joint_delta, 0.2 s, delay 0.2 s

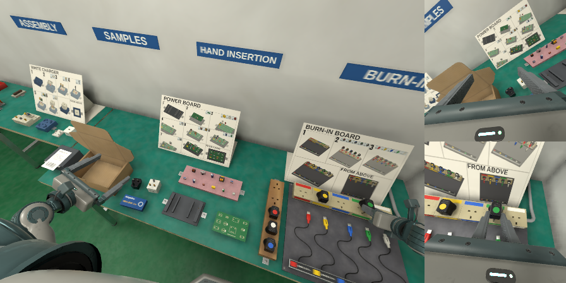R joints 42 70 -88 98 6 -31 -94, 586 -510 85, 66 -4 -75, -6 -100 0, 31. L joints -22 5 51 128 66 -65 113, 404 487 240, 91 -7 -42, -24 -90 -37, 128. Torso joints 944. Base. Camera 128 20 839, 64 18 -75, 27 -96 0

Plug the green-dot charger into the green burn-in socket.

R470488518480455513535469 B500500500
